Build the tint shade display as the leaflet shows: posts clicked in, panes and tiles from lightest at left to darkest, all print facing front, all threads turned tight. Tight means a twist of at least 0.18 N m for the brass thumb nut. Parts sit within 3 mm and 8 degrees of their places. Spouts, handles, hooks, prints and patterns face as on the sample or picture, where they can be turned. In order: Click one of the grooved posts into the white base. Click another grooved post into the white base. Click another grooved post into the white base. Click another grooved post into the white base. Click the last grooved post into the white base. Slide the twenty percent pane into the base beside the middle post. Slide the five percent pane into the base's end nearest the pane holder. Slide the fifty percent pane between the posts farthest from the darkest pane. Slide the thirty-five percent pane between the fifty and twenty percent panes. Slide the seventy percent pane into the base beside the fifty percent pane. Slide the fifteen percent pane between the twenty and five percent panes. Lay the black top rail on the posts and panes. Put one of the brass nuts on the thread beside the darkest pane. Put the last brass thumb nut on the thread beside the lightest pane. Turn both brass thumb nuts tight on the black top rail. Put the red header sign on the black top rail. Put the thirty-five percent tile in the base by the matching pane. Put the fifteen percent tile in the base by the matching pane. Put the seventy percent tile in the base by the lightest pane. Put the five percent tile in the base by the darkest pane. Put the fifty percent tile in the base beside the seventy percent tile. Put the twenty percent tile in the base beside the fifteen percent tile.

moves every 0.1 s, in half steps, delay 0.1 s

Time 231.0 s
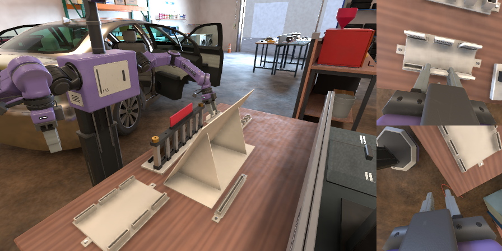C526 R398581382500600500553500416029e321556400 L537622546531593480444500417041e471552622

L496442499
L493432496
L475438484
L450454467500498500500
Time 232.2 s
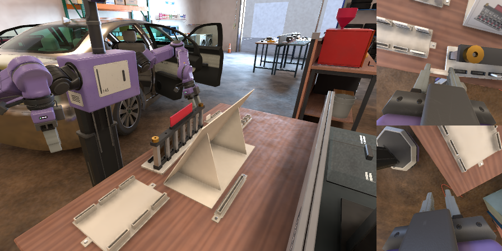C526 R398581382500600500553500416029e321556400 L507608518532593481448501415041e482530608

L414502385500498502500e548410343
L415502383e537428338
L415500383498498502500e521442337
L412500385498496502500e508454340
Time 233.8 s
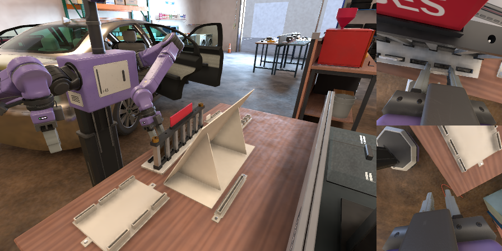C526 R397581382500600500553500416029e321556400 L466617448533593483454501411041e478521523

hold
hold
L500500500
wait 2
L505502497500500502500
L509506496498500502500
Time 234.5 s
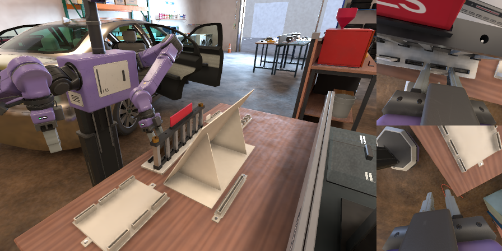C526 R397581382500600500553500416029e321556400 L466618446533593483454500411041e477522521

L511510496
L507512497498502500500
L502514498
L500518500
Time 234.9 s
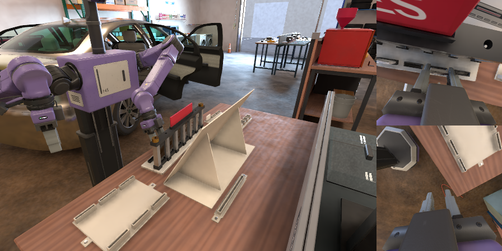C526 R398581382500600500553500415029e321556400 L467620446532593482453499412041e478523521

L500520500500500500500
L500522500502498500500
L500516500
hold
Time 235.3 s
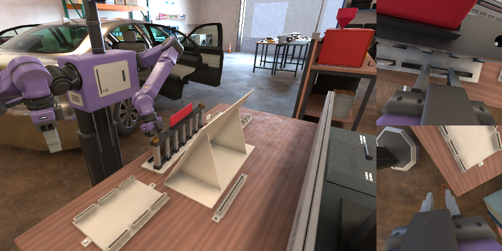C526 R397581382500600500553500416029e321556400 L467623446532593482454499411041e478525520

hold
L500502502500500500515
hold
hold
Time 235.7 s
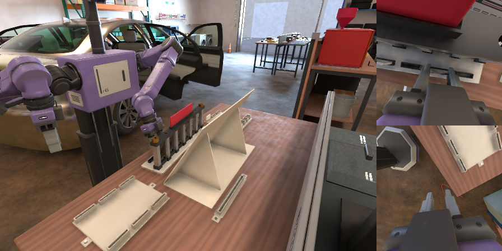C526 R397581382500600500553500416029e321556400 L467623446533593483454500411056e477525519

L500500500
L500498500
L500488500
L500474502e502488509
L500448508e506472522
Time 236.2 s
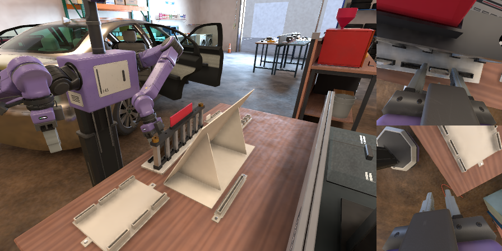C526 R397581382500600500553500415029e321556400 L467623446533593483454500411056e477525519

L500424518e508456537
L503402535500502500500e510438555
L503390554e511428574
L502382568500504500500e510426588
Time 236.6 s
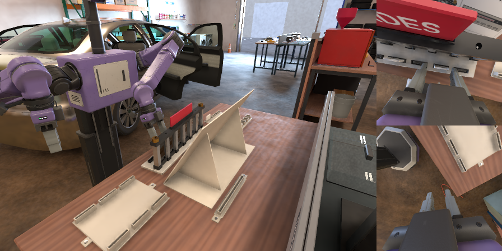C526 R397581382500600500553500415029e321556400 L467610449533593482454500411056e478519524

L500380574e509430598
L502380576e504436603
L502380576502502500500e500442604
L506382577e495450607
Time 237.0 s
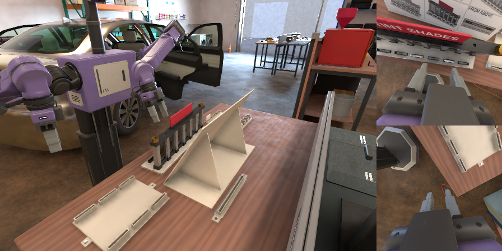C526 R397581382500600500553500416029e321556400 L468591461532593481452499412056e480507540

L509386580e494458611
L519396590500502500500e498474622
L534412599500502500500e504492632
L552440609e511516639
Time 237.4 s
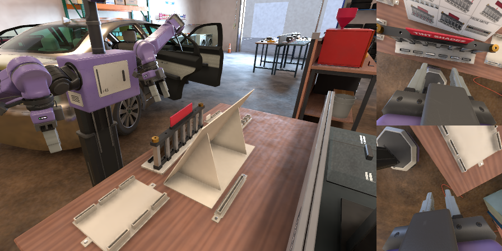C526 R397581382500600500553500415029e321556400 L469572474532593481451499413056e479500558

L567466615502502500500e512538642
L577486615e513558640
L582494614502502500500e507572637
L584500614502502498500e500586633
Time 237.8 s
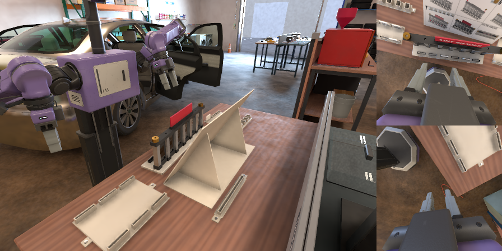C526 R397581382500600500553500416029e321556400 L480566493532593480450499414056e481504582

L584504614502504498500
L586514613
L587528607502502500500
L586552592
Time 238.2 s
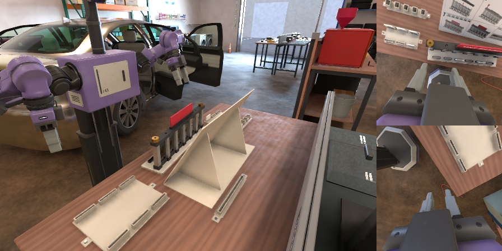C526 R397581382500600500554500416029e321556400 L495567513532593479448499415056e479524608

L586574574
L582596555502500498500
L577610539502502498500
L573620530
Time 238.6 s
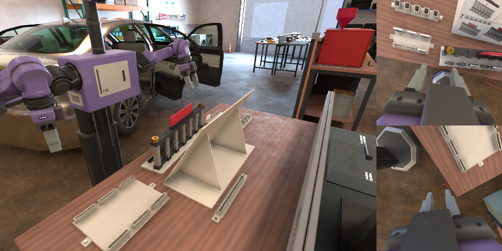C526 R397581382500600500553500416029e321556400 L507578523531593480447499415056e476536616

L572622526502504500500
L572624526
L570622527
L564614526500502498500
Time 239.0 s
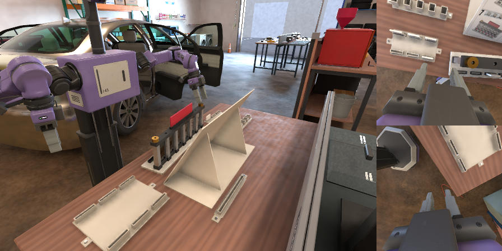C526 R397581382500600500553500415029e321556400 L519598527530593480445499416056e475544618

L557600522
L544576516
L530552511
L517530506
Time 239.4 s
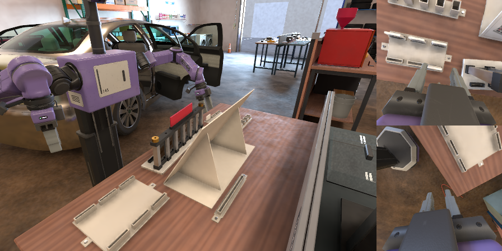C526 R398581382500600500553500416029e321556400 L527613531531593480445500417056e476545617

hold
hold
L500500500500502500500
hold
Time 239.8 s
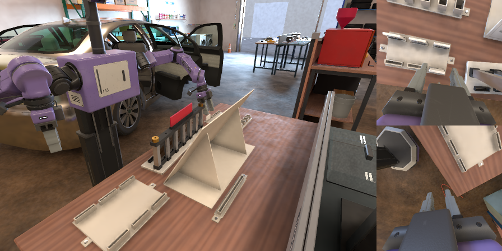C526 R397581382500600500553500416029e321556400 L529616531531593480445500417056e477545616

L500500500
hold
L500504502
L497512503
L497524505
